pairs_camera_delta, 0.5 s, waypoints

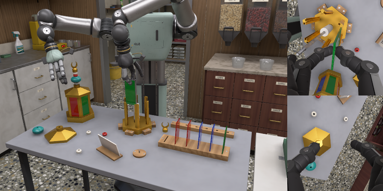R -376 -70 1192, 34 94 5, 12 1 -99, 53, tips 0 -36 145, 23 103 129, 0 35 147, -23 103 129. L -62 -69 1221, 18 88 44, -41 47 -78, 0, tips 0 7 144, 23 -78 145, 0 -8 146, -23 -78 144. Base. Camera 1489, -2 -93 -36

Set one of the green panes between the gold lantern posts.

R: position x=+0 y=+0 z=+0 grip=+1 thumb thumb_x=+0 thumb_y=+0 thumb_z=+0 index index_x=+0 index_y=+0 index_z=+0 middle middle_x=+0 middle_y=+0 middle_z=+0 ring ring_x=+0 ring_y=+0 ring_z=+0 | L: position x=+2 y=+63 z=+24 grip=+1 thumb thumb_x=+0 thumb_y=-19 thumb_z=-12 index index_x=+0 index_y=+0 index_z=+0 middle middle_x=+0 middle_y=+31 middle_z=-20 ring ring_x=+0 ring_y=+0 ring_z=+0 | base forward=+0 left=+0 turn_left=+0.0
